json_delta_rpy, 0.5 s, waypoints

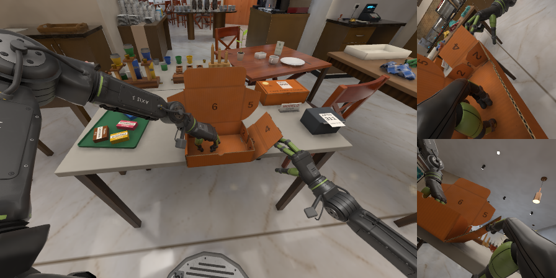R 483 -213 831, 69 54 -48, 43 24 87, 96, tips 15 -12 123, 23 103 125, 6 107 125, -10 40 66, -21 39 60. L 506 55 819, 13 2 -99, -25 97 -1, 25, tips 15 -26 125, 23 -65 125, 6 -67 125, -10 -40 66, -21 -39 59. Base. Head 6 45. Camera 99 6 1283, 70 7 -71, 10 -99 0

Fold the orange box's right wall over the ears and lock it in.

{"right": {"position": {"x": -10.4, "y": 53.4, "z": 43.1}, "rotation": {"roll": -1.8, "pitch": 19.0, "yaw": -1.6}, "thumb": {"thumb_x": -0.2, "thumb_y": 0.2, "thumb_z": 0.2}, "index": {"index_x": 2.1, "index_y": 5.4, "index_z": -2.0}, "middle": {"middle_x": 0.0, "middle_y": 0.2, "middle_z": 0.0}, "ring": {"ring_x": -0.1, "ring_y": 0.4, "ring_z": -0.7}, "little": {"little_x": 0.2, "little_y": 0.0, "little_z": 0.1}}, "left": {"position": {"x": -1.1, "y": 2.4, "z": -10.6}, "rotation": {"roll": 0.6, "pitch": 0.2, "yaw": -0.6}, "grip": 0.28, "thumb": {"thumb_x": 0.9, "thumb_y": -0.6, "thumb_z": -0.6}, "index": {"index_x": 1.4, "index_y": -6.5, "index_z": 0.9}, "middle": {"middle_x": 0.0, "middle_y": 0.2, "middle_z": 0.0}, "ring": {"ring_x": -0.1, "ring_y": 0.0, "ring_z": 0.7}, "little": {"little_x": -0.4, "little_y": -0.8, "little_z": -0.2}}, "base": {"forward": 0.2, "left": -0.4, "turn_left": 0.0}, "head": {"pan": -0.1, "tilt": 0.0}}
